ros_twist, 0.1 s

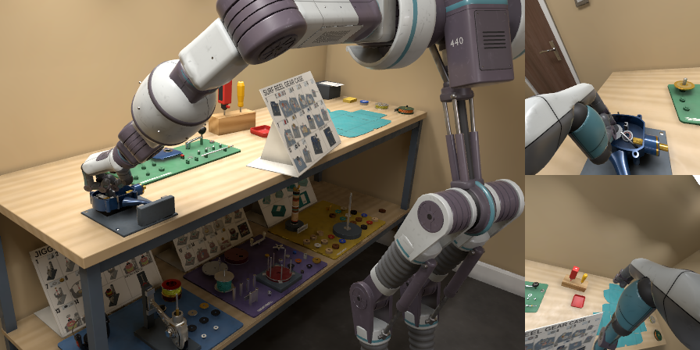R 597 68 567, 0 0 -100, 100 0 0, 119, tips 21 -14 152, 30 130 154, 6 130 155. L 290 822 60, 36 -11 -93, -53 -84 -11, 0, tips 30 -55 100, 26 -59 153, 8 -55 93. Base. Camera -923 989 584, 83 -42 -37, -44 -90 3

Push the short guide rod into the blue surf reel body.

right_twist: {linear: {x: 0.000, y: 0.000, z: 0.000}, angular: {x: 0.00, y: 0.00, z: 0.00}}
right_gripper: {position: 0.119}
right_thumb: {thumb_x: 0.000, thumb_y: 0.000, thumb_z: 0.000}
right_index: {index_x: 0.000, index_y: 0.000, index_z: 0.000}
right_middle: {middle_x: 0.000, middle_y: 0.000, middle_z: 0.000}
left_twist: {linear: {x: 0.003, y: -0.008, z: -0.010}, angular: {x: 0.00, y: 0.00, z: 0.00}}
left_gripper: {position: 0.000}
left_thumb: {thumb_x: 0.000, thumb_y: 0.000, thumb_z: 0.000}
left_index: {index_x: 0.000, index_y: 0.000, index_z: 0.000}
left_middle: {middle_x: 0.000, middle_y: 0.000, middle_z: 0.000}
cmd_vel: {linear: {x: 0.000, y: 0.000}, angular: {z: 0.00}}
